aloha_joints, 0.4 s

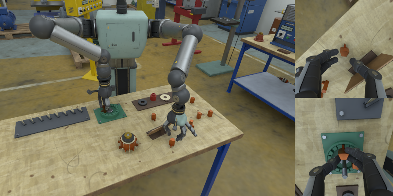R joints 110 26 -123 128 -62 1 -10, 382 -126 64, -2 -3 -100, -95 -30 3, 13, tips 0 -16 145, 23 11 146, 0 14 147, -23 78 145. L joints 105 18 -133 68 -59 26 -156, 658 209 70, 1 0 -100, -47 -88 0, 29, tips 0 24 145, 23 -23 147, 0 -23 147, -23 -102 129. Torso joints 748. Base. Camera 1311 -75 771, -80 17 -57, 17 98 5
[1.831, 0.312, -2.313, 1.182, -1.023, 0.462, -2.724, 0.23, 0.000, 0.024, 0.145, 0.023, -0.023, 0.147, 0.000, -0.023, 0.147, -0.023, -0.102, 0.129, 1.919, 0.446, -2.154, 2.234, -1.074, 0.022, -0.180, 0.10, 0.000, -0.016, 0.145, 0.023, 0.011, 0.146, 0.000, 0.014, 0.147, -0.023, 0.078, 0.145, 0.748, 0.000, 0.000, 0.000]

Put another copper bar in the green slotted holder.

[1.789, 0.307, -2.317, 1.166, -0.995, 0.439, -2.720, 0.17, 0.000, 0.019, 0.145, 0.023, -0.018, 0.147, 0.000, -0.018, 0.147, -0.023, -0.103, 0.129, 1.939, 0.454, -2.141, 2.247, -1.084, 0.043, -0.173, 0.17, 0.000, -0.022, 0.145, 0.023, 0.018, 0.146, 0.000, 0.020, 0.147, -0.023, 0.080, 0.144, 0.748, 0.000, 0.000, 0.000]
